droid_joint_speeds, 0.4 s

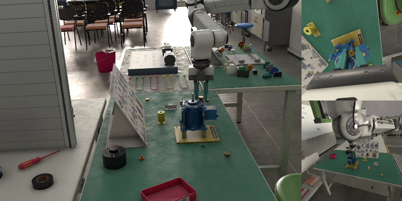R joints 43 85 -117 139 66 -76 22, 661 105 888, 0 0 -100, -98 19 0, 24. Torso joints 450. Base. Camera 866 1382 1369, 0 -93 -36, -100 2 -5

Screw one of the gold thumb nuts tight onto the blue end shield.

[-0.14, 0.29, -0.18, 0.01, 0.01, 0.34, -1.81, 0.74, 0.000, 0.000, 0.000, 0.000]
